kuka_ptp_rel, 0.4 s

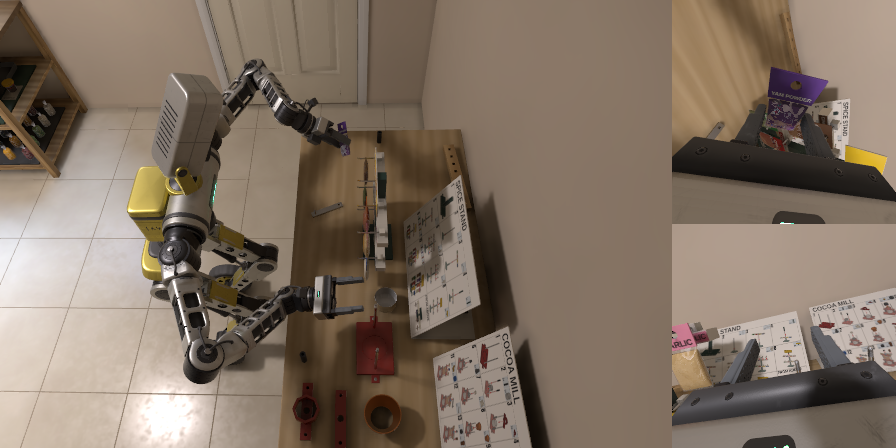R joints 97 72 -123 124 -43 -66 -56, 531 -307 234, 97 -4 26, -4 -100 0, 72. L joints 101 62 -82 128 58 -78 -50, 491 215 257, 79 -4 -61, 53 -47 71, 49. Torso joints 280. Base. Camera 509 -838 1402, -3 54 -84, 100 0 -4

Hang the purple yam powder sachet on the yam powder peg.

R: PTP_REL {A1 -0.15, A2 -0.08, A3 -0.07, A4 -0.09, A5 -0.17, A6 -0.12, A7 0.14}
L: PTP_REL {A1 1.12, A2 -7.00, A3 -5.84, A4 1.39, A5 -7.37, A6 -1.66, A7 -6.68}
L: GRIP(47.7)
SET_torso({t1 1.1})
